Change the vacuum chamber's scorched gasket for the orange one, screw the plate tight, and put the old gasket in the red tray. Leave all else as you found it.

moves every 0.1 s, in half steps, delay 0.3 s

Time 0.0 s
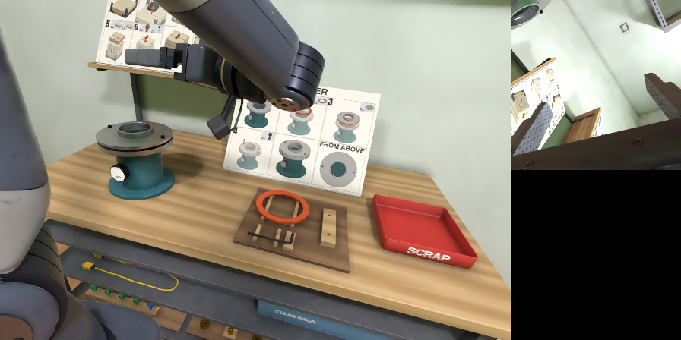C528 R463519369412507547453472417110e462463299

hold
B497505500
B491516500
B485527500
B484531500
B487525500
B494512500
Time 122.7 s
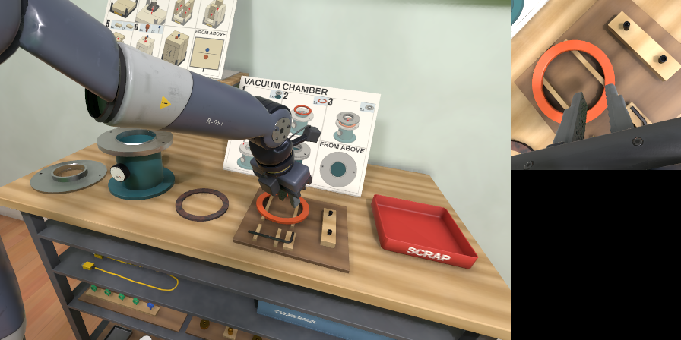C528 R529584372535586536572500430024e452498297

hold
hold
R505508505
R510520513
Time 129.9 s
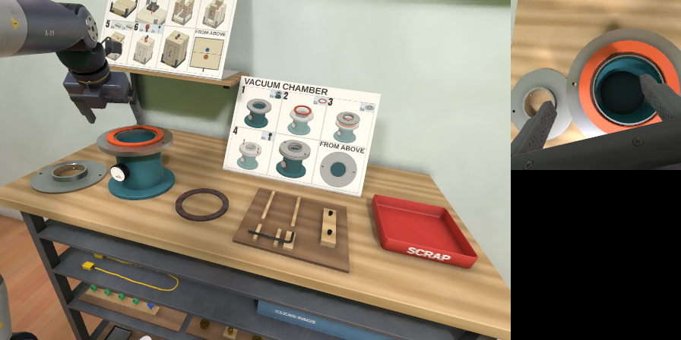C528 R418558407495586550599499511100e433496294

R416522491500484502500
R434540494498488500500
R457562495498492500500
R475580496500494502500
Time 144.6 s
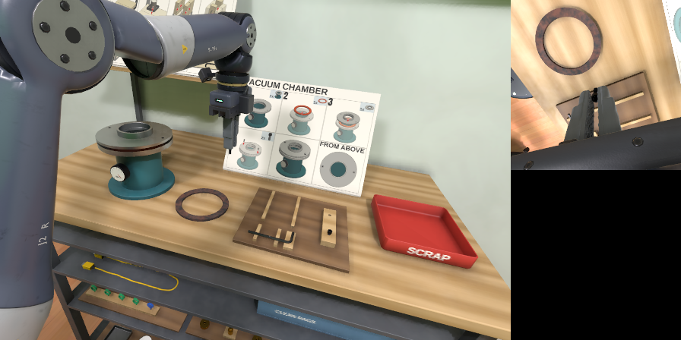C528 R489563394500600500531500595008e454505317

R422478518500422502500
R420482519500420502500
R420488517500422502500
R422494516500424502500
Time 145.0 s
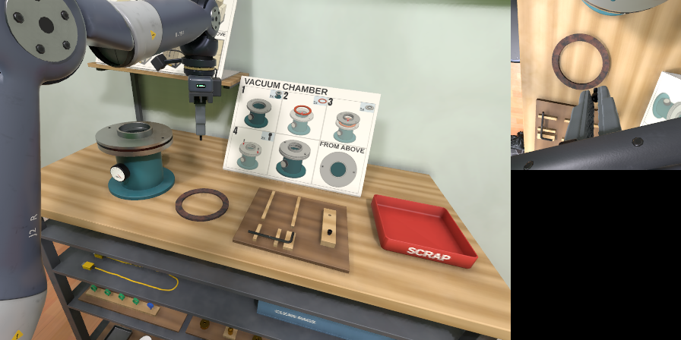C528 R471557398500600500470500595008e447504317

R431500515500434502500
R455508509500456502500
R476514504500476500500
R492510499500490500500
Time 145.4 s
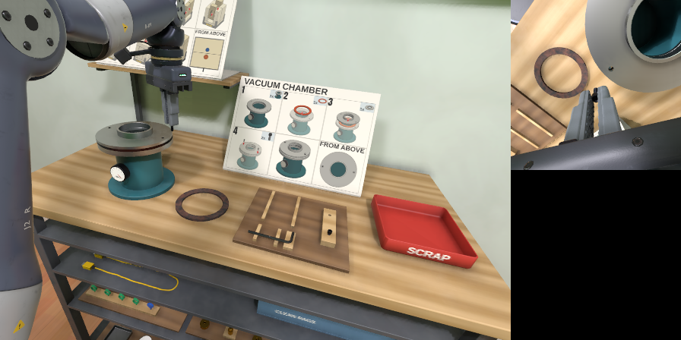C528 R454555402500600499422500562008e442504318

hold
hold
hold
hold
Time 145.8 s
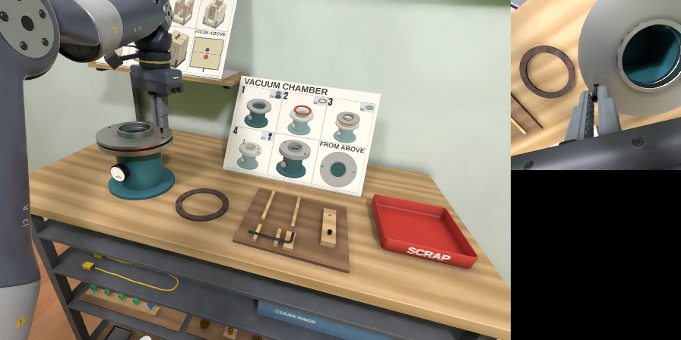C528 R449558403500600499412500548008e439504319

hold
R502500500
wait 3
R502508498498500502500
R500516498
R500516500
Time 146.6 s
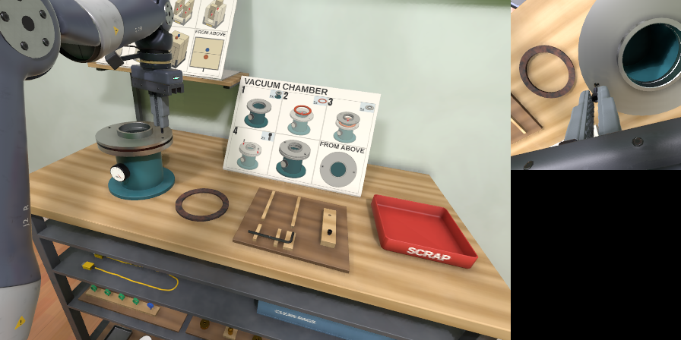C528 R449558403500600499413500549008e440504319

R500512500
R500512498
R502512498
R502512498
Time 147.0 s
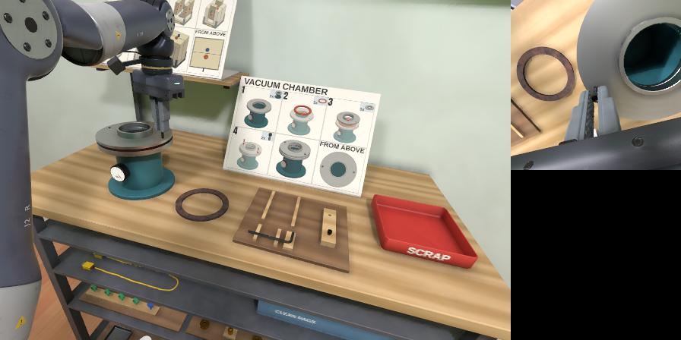C528 R449561403499600499413500549008e440504320

R502512498
R500506498
hold
hold
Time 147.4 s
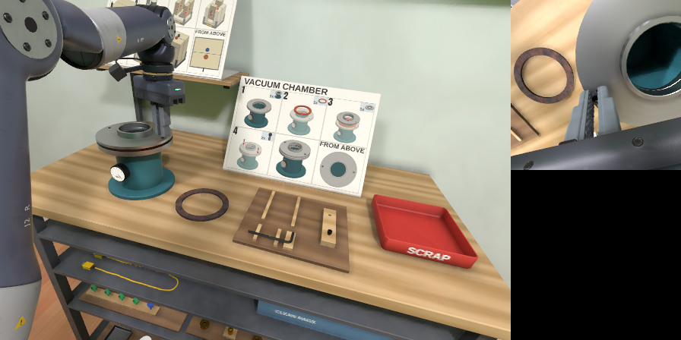C528 R449564403499600498413500549008e440504320

R500502500502510500500
R500502500504526497500
R500502500504560497500
R500504500502596498500
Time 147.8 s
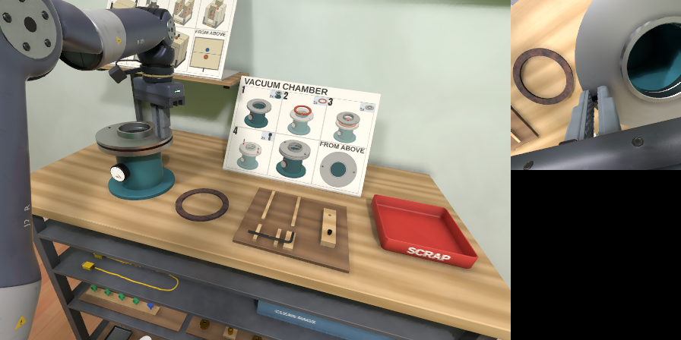C528 R449564403499600499413500549008e440504320

R502504500500610500500
R502504500500614500500
R502504500500614500500
R502504500500616500500
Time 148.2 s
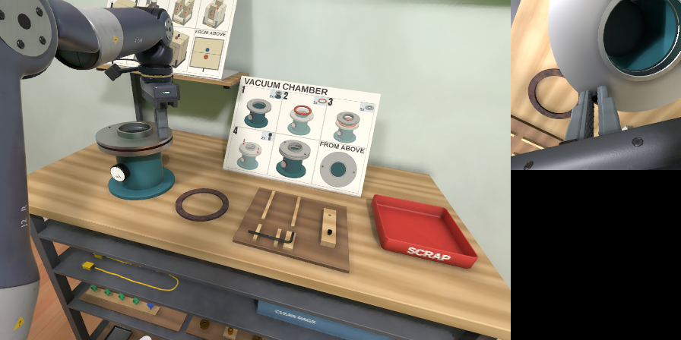C528 R449565403500600500451500587008e439504319

R502504500500616500500
R502504498500616498500
R500504498500614498500
R500504498500614500500
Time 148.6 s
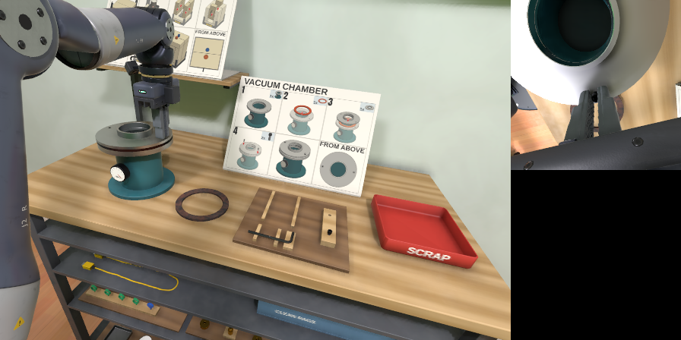C528 R449565403500600500536500593008e440504319

R502504498500614500500
R502504498500614500500
R502504498500616500500
R500504498500616500500
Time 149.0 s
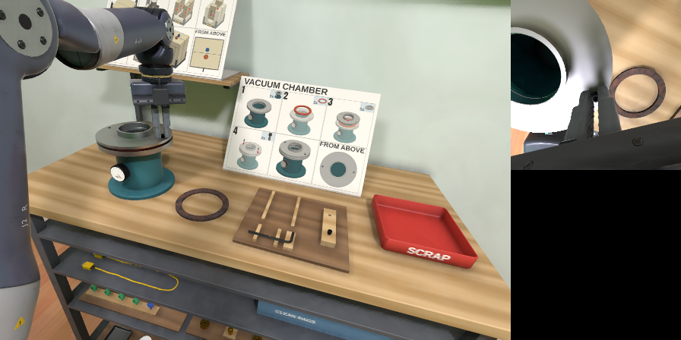C528 R449565403500600500594500533008e440504319

R500504498500614498500
R500504498500614498500
R500504498500616500500
R500504498500614500500
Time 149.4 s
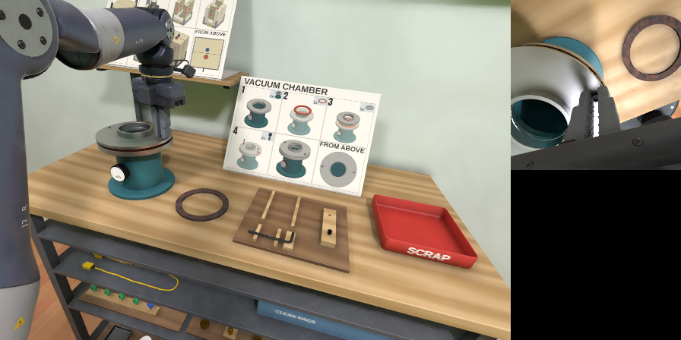C528 R449565403500600501586500449008e440504319

R500504498500616500500
R500504498500614500500
R500504498500614500500
R500504500502616500500
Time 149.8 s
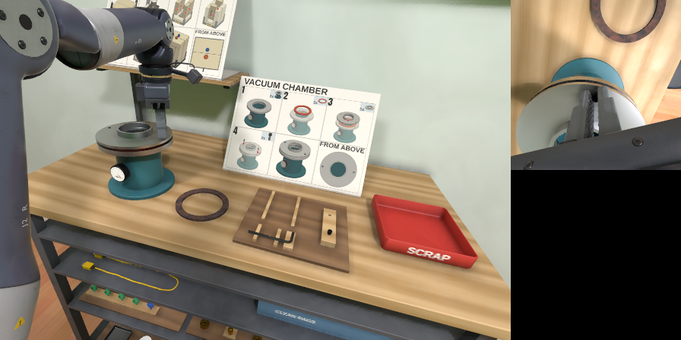C528 R449565403500600500517500401008e440504319

R500504500502616500500
R500504500500608500500
R500504500500566500500
R500504500500522500500
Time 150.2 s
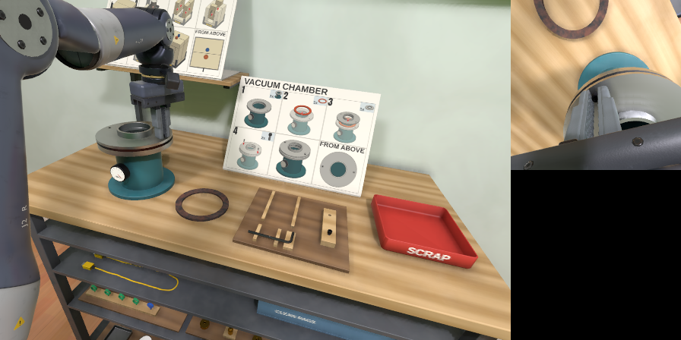C528 R449565403500600501435500424008e440504319

R500504500500504500500
hold
R500500500
hold
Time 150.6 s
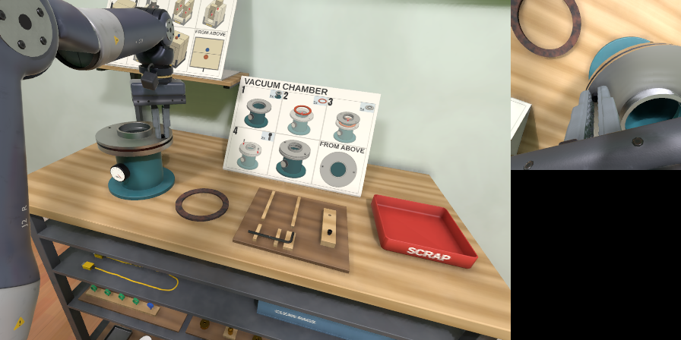C528 R449565403500600500410500455008e440504319

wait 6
R500500500500498500515
R500502500500490500505
R502502498500476500500
R502502498500438500500
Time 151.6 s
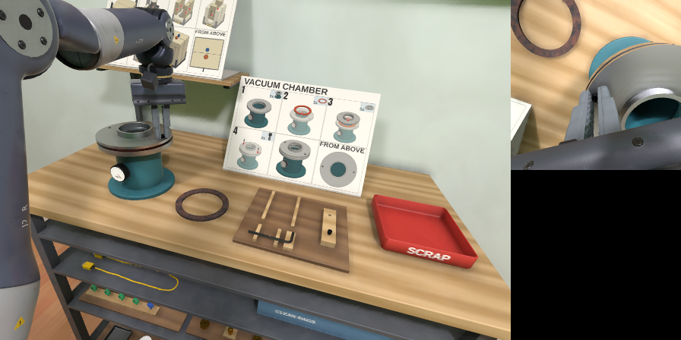C528 R449565403500600500410500455008e440504319

R502500498500402502500
R500498498500388502500
R500498498500384500500
R500498500500382500500
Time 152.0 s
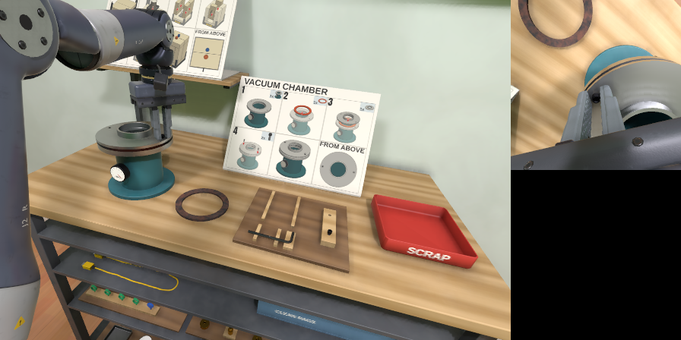C528 R449565403500600500431500428013e440504319

R502500500500384500500
R502500498498384500500
R500498498498384500500
R500498498500386502500
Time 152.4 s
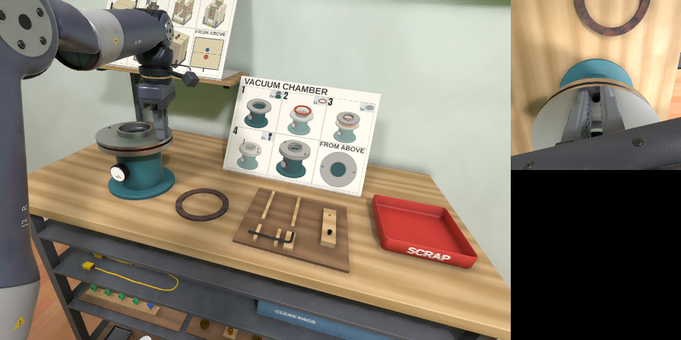C528 R449565403500600501513501401013e440504319

R502500498500386502500
R502500498500384500500
R500500500500384500500
R500498498498382500500
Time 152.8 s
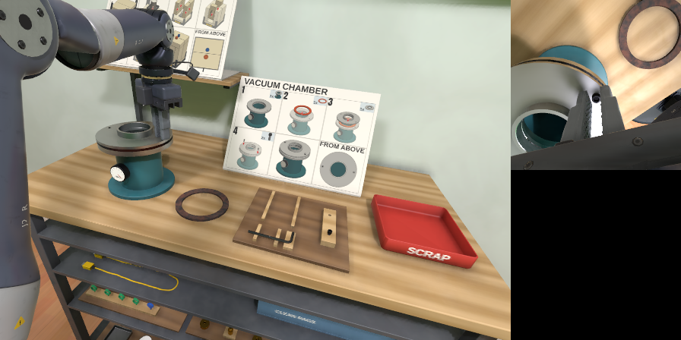C528 R449565403500600501585501447013e440504319

R500498498498384500500
R500500498500384500500
R502500500500384502500
R502498498500382502500
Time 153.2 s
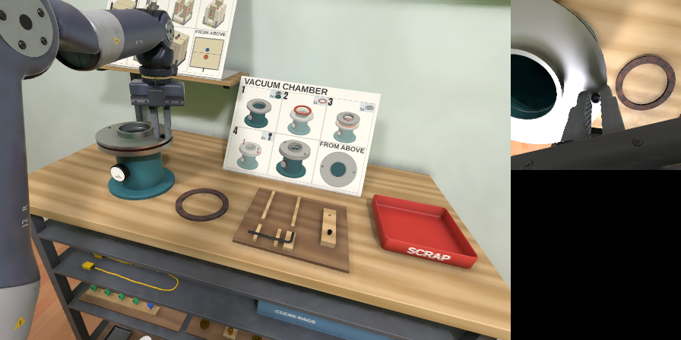C528 R449565403500600500595500532013e440504319

R500498498500382500500
R500498498500386500500
R500500500500386500500
R502500500500384500500
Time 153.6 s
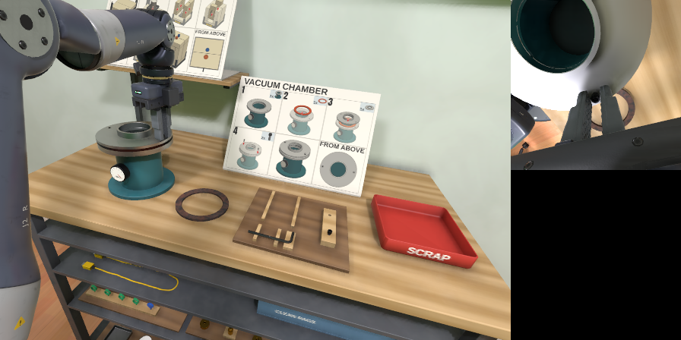C528 R449565403499600500535500594013e440504319

R502500498500382500500
R502498498500384500500
R500498498500392502500
R500498498500434500500
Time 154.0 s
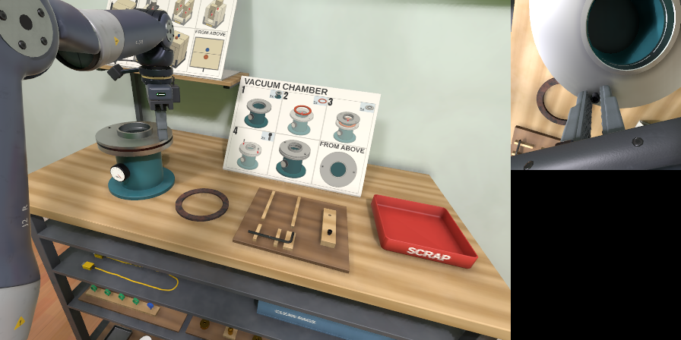C528 R449565403500600500450500586013e440504319

R502500498500478500500
hold
hold
R500498500500510500487
